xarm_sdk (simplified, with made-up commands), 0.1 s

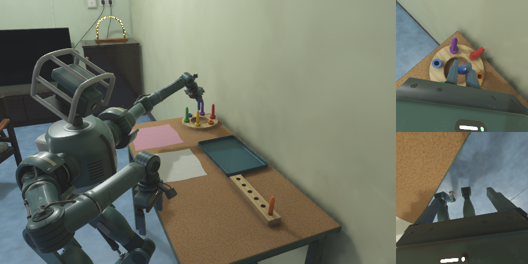R 388 -152 928, 0 0 -100, 0 -100 0, 110. L 209 886 958, 16 59 -79, 97 -26 0, 17. Base. Camera 770 -849 1613, -28 86 -43, 95 32 1
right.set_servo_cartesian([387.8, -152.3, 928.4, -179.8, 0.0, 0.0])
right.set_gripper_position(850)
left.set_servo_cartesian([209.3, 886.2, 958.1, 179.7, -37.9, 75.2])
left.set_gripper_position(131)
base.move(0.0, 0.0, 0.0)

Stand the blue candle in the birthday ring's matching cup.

right.set_servo_cartesian([387.7, -152.3, 928.3, -179.9, 0.0, 0.0])
left.set_servo_cartesian([152.8, 896.2, 956.1, 180.2, -38.2, 78.9])
left.set_gripper_position(86)
